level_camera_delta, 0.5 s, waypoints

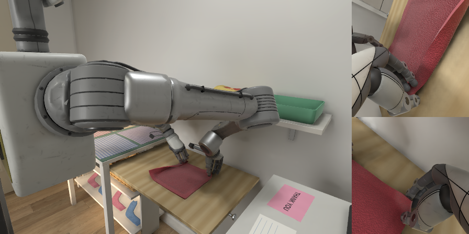R 184 543 876, -5 100 4, 55 0 83, 16, tips 16 36 134, 26 67 136, 7 69 137, -11 71 132. L 35 544 1003, 29 91 30, -53 -10 84, 16, tips 16 -36 134, 25 -68 136, 6 -68 135, -12 -70 132. Base. Camera 1299, 1 29 96, 100 -2 0

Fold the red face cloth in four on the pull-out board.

R506499506500500500511t498492500i500506500m500504500r500503499 L488498515502501499511t499508501i500495499m500495500r500497499 B500500500
